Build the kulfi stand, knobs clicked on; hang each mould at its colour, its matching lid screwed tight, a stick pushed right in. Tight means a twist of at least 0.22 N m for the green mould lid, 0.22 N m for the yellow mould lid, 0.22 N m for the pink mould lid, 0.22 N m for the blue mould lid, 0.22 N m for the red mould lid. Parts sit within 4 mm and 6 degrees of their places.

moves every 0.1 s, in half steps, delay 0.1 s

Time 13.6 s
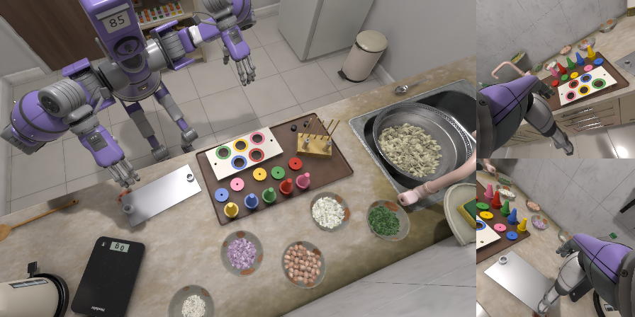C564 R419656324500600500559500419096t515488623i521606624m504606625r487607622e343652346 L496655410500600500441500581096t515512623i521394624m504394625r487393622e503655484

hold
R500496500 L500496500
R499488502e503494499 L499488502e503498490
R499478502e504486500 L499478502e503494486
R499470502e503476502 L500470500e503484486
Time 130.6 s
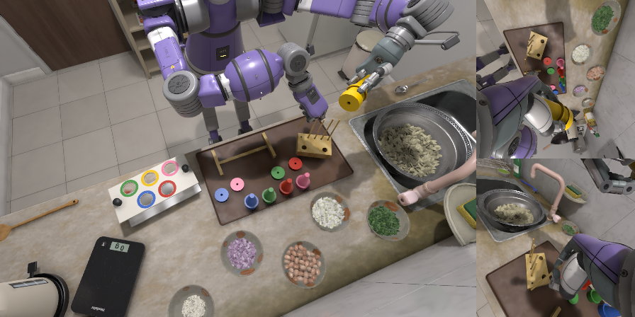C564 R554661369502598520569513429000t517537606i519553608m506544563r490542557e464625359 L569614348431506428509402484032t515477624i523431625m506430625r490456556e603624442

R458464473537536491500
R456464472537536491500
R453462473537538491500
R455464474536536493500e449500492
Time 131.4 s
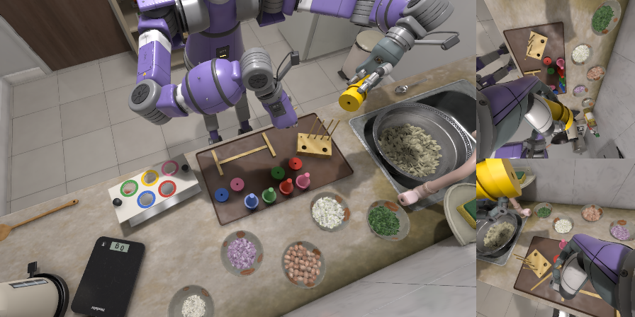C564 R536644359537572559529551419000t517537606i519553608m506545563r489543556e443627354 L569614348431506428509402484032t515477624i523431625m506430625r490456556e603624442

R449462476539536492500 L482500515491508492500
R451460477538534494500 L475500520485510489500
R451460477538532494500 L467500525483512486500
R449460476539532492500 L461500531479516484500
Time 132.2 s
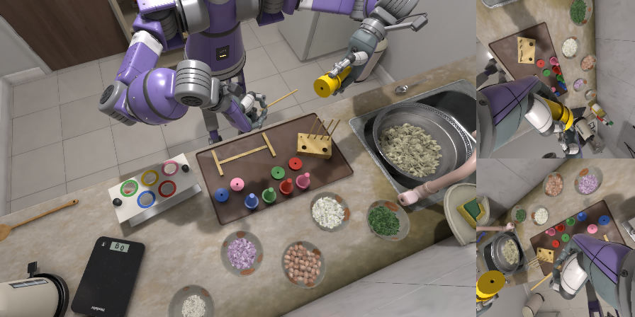C564 R516625348575529559503589454000t517537606i519553608m506545563r489543556e422630356 L555614359419504441488401509032t515477624i523431625m506430625r490456556e605626451

R450460478536526493500 L462500526481516485500
R460466482531522495500e465492510 L463500520485512487500
R473476487521516496500 L469498510489508491500
R482484492513510498500 L476498502493506496500
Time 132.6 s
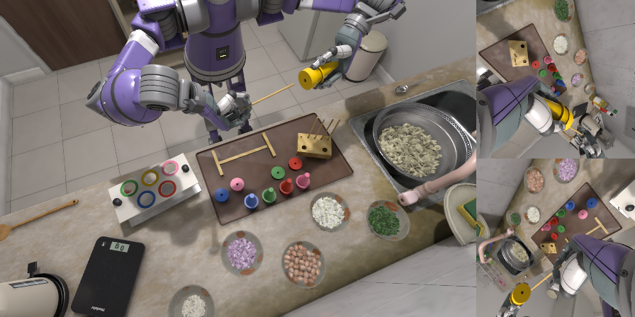C564 R506616344586511549500597477000t517537606i519553608m506545563r489543556e413629358 L546614364414506449479405524032t515477624i523431625m506430625r490456556e606626454

R491492495505502499500 L488500497
R498498499503500499500
L500500500
hold
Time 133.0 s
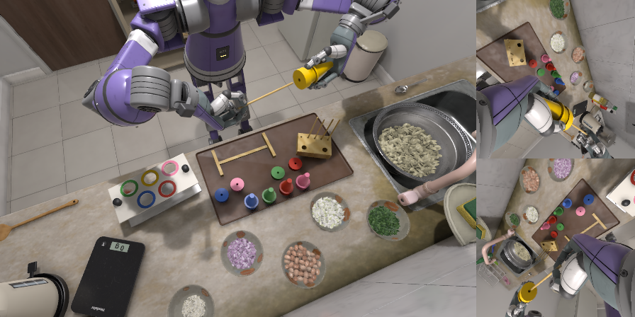C564 R505614343588508547501598481000t517537606i519553608m506545563r489543556e411629359 L544614364413506450478406527032t515477624i523431625m506430625r490456556e606627453

R500500500 L498500499501500498500i498520494
R501500498 L498498496502502497500
L495496493503502495500
L492496493503504495500
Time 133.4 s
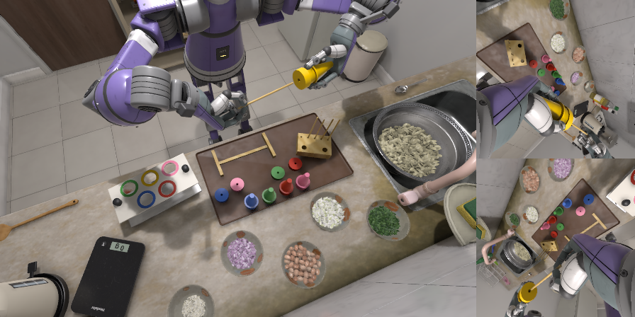C564 R505614343588508547501598481000t517537606i519553608m506545563r489543556e411629359 L543614364413508451477406526032t515477624i523431625m506430625r490456556e605626452

R500502500497500501500 L491498492502502497500
L488498493
R500500500 L488500493
L488500493
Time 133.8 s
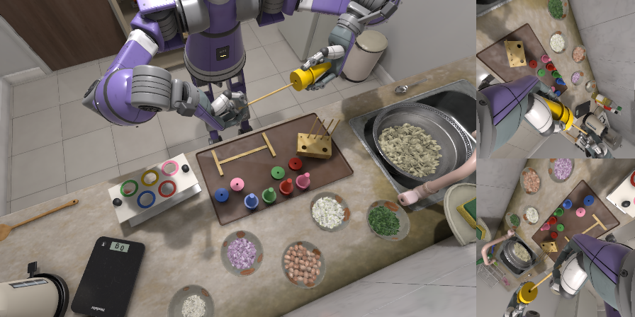C564 R505615343588509547500598480000t517537606i519553608m506545563r489543556e411628359 L541613362413510452475406525032t515477624i523431625m506430625r490456556e605626448

L488500493
hold
hold
L500500500
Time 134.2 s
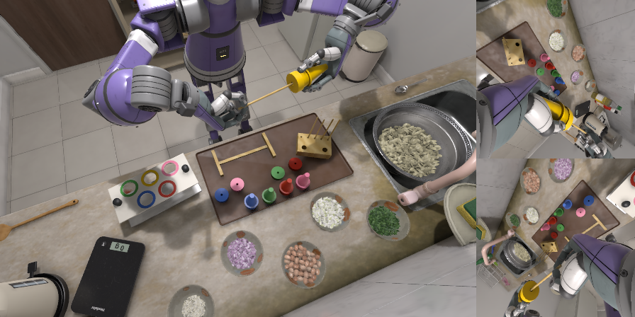C564 R505615343588509547500598480000t517537606i519553608m506545563r489543556e411628359 L539613361413510452475406525032t515477624i523431625m506430625r490456556e604626446

hold
Rt502508496i502492495
R502500501t502515491i503486490m500500502r501500501
Rt504521486i504480485m500500501
R503500502i503480484
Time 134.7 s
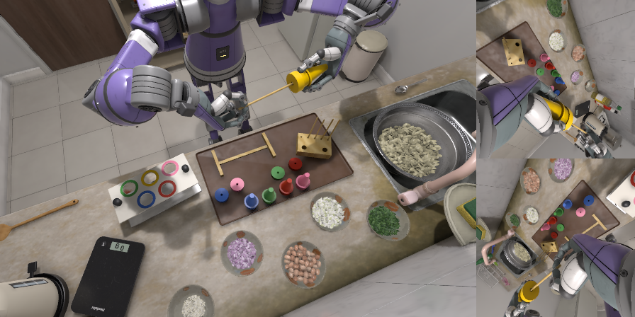C564 R505615343588509547500598480000t517538606i521553608m506544564r490543556e411628359 L539614361413510452475406525032t515477624i523431625m506430625r490456556e604626446

R503500502t504522486m500500499
R505500503t504522485r499500499
hold
R505500503
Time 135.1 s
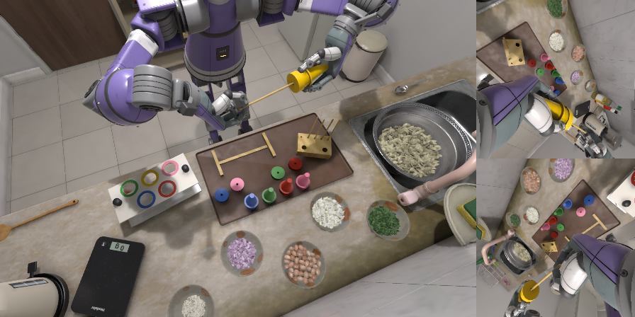C564 R505615343588509547500598480000t517538606i519553608m506544563r490543556e411628359 L540613361413510452475406525032t515477624i523431625m506430625r490456556e604626446

R507500504
R509500505
R509500505
R509500505
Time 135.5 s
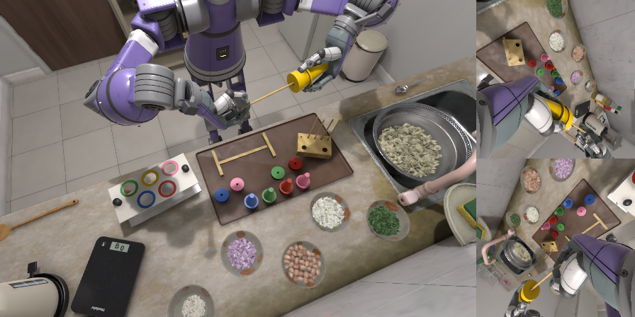C564 R506615343588509547500598480000t517538606i519553608m506544563r489543556e412628359 L540613361413510452475406525032t515477624i523431625m506430625r490456556e604626446

R507500504
R505500503
hold
hold
hold
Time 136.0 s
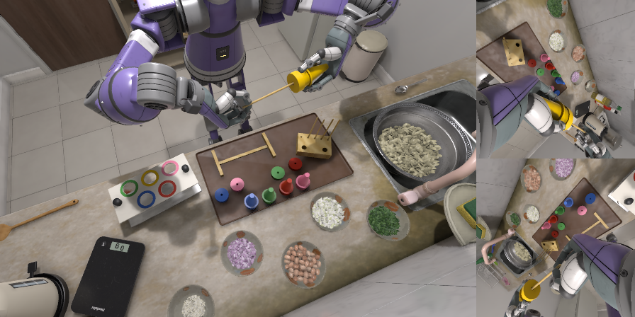C564 R507615344588509547500598480000t517538606i519553608m506544563r489543556e412628358 L540614361413510452475406525032t515477624i523431625m506430625r490456556e604626446

L484500491
L472500484
L467500481
L465500480
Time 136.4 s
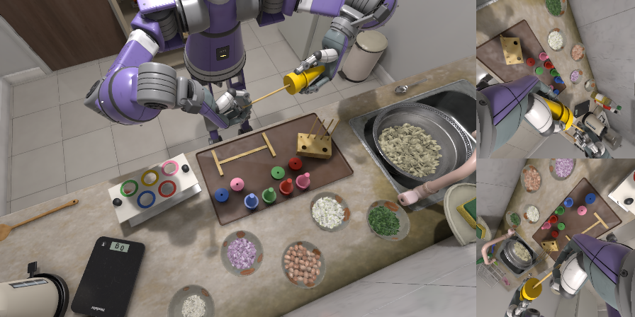C564 R507615344588509547500598480000t517538606i519553608m506544563r489543556e412628358 L536613359413510452475406525032t515477624i523431625m506430625r490456556e603626443

L466500483
L466500483500502500500
L465500480
L465500480
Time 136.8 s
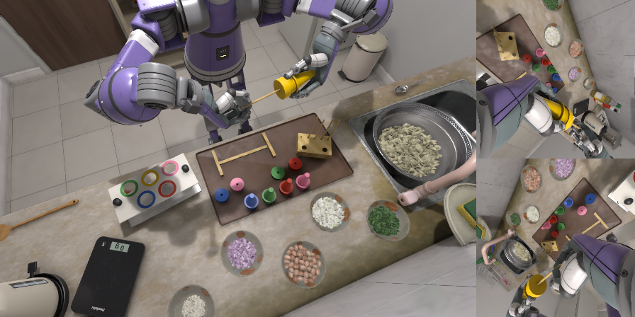C564 R507615344588509547500598480000t517538606i519553608m506544563r489543556e412628358 L530614356413511453475406525032t515477624i523431625m506430625r490456556e601626437

L466500483
L466498483
L471500483
L474500485
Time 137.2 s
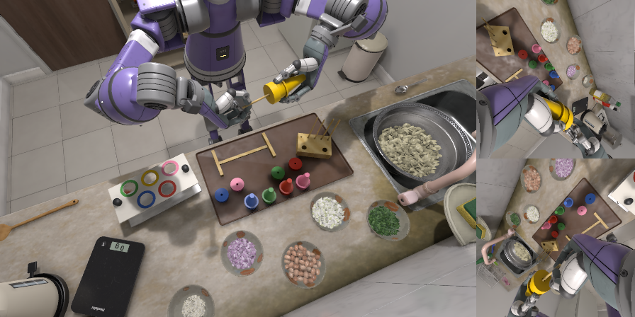C564 R507615344588509547500598480000t517538606i519553608m506544563r489543556e412628358 L524613352412511453475406525032t515477624i523431625m506430625r490456556e599625431

L477500487
L478500490
L485500494
hold
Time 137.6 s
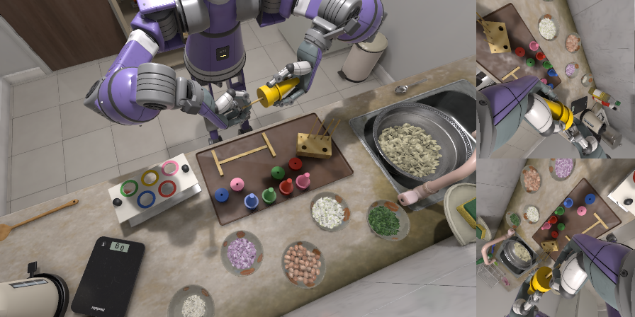C564 R507615344588509547500598480000t517538606i519553608m506544563r489543556e412628358 L520614350413511453475406525032t515477624i523431625m506430625r490456556e597625427

hold
Rt503518488i504482486
Rt503516493i503484494m500499503
Rt503497511i498506513m499497520r501500502
Rt496474520i500533519m498515549r501499505
Rt492454516i504545513m499549557r500500506
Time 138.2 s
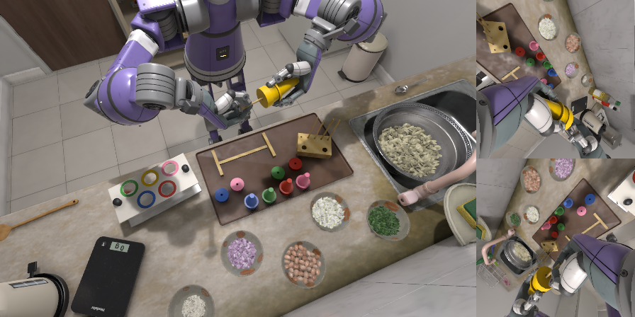C564 R507614344588509547500598480000t519538612i518556618m506540576r490543557e412628358 L520614350413511453475406525032t515477624i523431625m506430625r490456556e596625427

Rt499459506i506541502m499557538r500497507
Rt501476499i505520498m502540513r500498506
Rt502489498i502508498m502520500
Rt499494499i501504499m501512500
